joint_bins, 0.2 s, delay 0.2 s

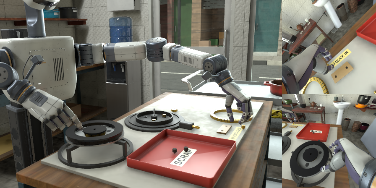R joints 99 72 -101 127 75 -40 72, 488 -158 133, -4 58 -82, 100 7 0, 54, tips 15 -1 125, 15 94 125, 7 44 74, -10 40 67, -21 39 59. L joints 95 40 -108 51 93 -45 16, 763 381 59, -1 -1 -100, -100 -3 1, 21, tips 15 -29 125, 23 -64 125, 7 -64 125, -10 -40 66, -21 -39 59. Torso joints 643. Base. Camera 1190 -592 406, -67 71 -23, 73 68 -3

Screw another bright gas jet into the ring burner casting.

128 128 128 128 128 128 128 146 128 128 128 128 128 128 128 128 128 128 128 128 128 128 128 125 127 130 122 127 128 129 55 128 128 128 128 128 128 128 128 128 128 128 128 128 128 128 129 128 128 128
